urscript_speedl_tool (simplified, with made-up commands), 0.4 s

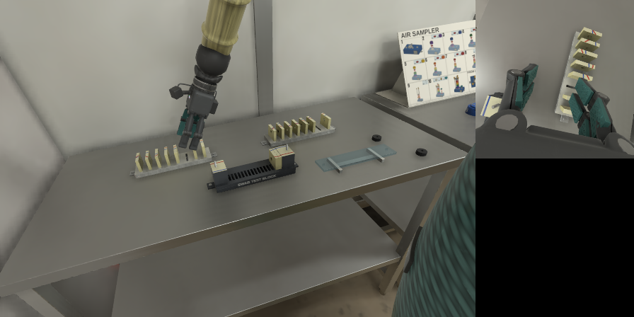R -180 333 606, -46 88 -13, -27 0 96, 66. Base. Camera 457, -5 57 82, 100 10 0

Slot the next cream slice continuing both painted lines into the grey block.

speedl(in_tool([0.224, 0.113, 0.125, 0.00, 0.00, 0.01]), a=5)
rq_move(105)
set_base([0.000, 0.000, 0.000])
